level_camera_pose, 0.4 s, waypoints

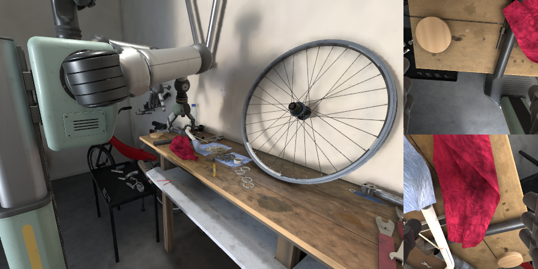R -108 272 1079, -6 97 22, -97 0 -25, 113, tips 0 -66 145, 23 64 147, 0 64 147, -23 64 147. L -266 191 1276, 0 100 0, 59 0 -81, 126, tips 0 76 145, 23 -74 147, 0 -74 147, -23 -74 147. Camera 404, 0 27 96, 100 -1 0
R473568520494597522403500475113t500500500i500500500m500500500r500500500 L433548569500600500559500419126t500500500i500500500m500500500r500500500

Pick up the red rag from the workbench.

R473571519494597522403500475103t500506500i500495500m500495500r500495500 L433548569500600500559500420126
